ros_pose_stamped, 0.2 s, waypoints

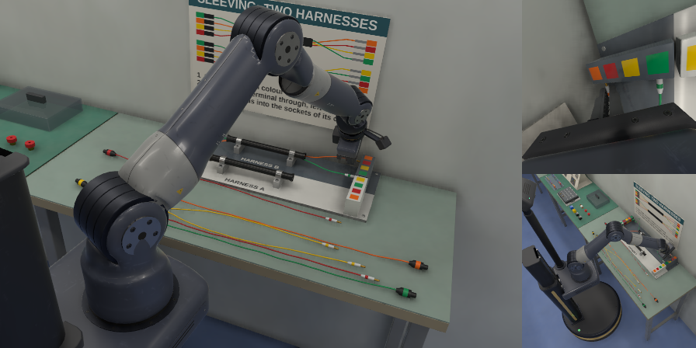R 699 -198 43, 49 1 -87, -87 -9 -49, 5. Base. Camera -381 -430 691, 76 34 -55, 44 -89 6
pose: {position: {x: 0.6991, y: -0.1982, z: 0.0434}, orientation: {x: -0.716, y: 0.651, z: -0.183, w: 0.174}}
gripper: {position: 0.0054}
base: {forward: 0.0000, left: 0.0000, turn_left: 0.000}

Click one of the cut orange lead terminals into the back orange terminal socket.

pose: {position: {x: 0.6999, y: -0.2089, z: 0.0434}, orientation: {x: -0.716, y: 0.651, z: -0.184, w: 0.173}}
gripper: {position: 0.0000}
base: {forward: 0.0000, left: 0.0001, turn_left: 0.001}
